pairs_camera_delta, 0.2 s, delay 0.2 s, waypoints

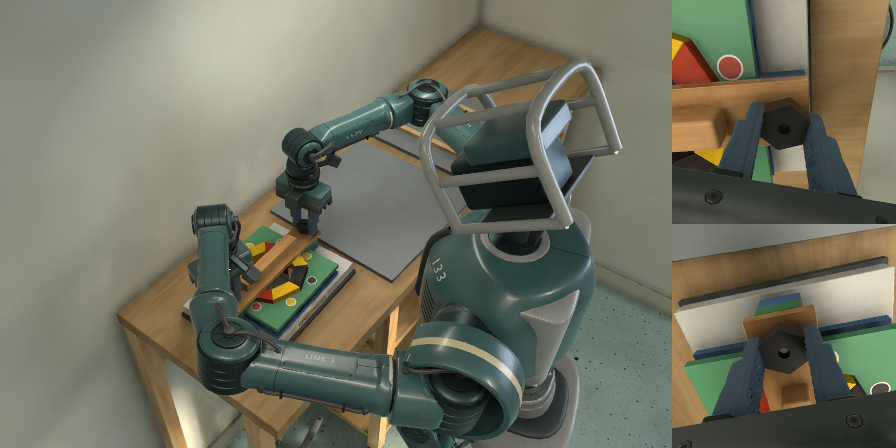R -66 2 1465, 0 72 70, 83 39 -40, 31. L -211 146 1320, 0 71 70, -79 43 -43, 31. Base. Camera 1139, 0 -71 -70

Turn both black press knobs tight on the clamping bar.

R: position x=+0 y=+0 z=+0 rotation rx=-0.3 ry=+0.1 rz=+0.4 grip=+13 | L: position x=+0 y=-1 z=+1 rotation rx=+0.0 ry=+0.3 rz=+0.2 grip=+14 | base forward=+0 left=+0 turn_left=+0.0
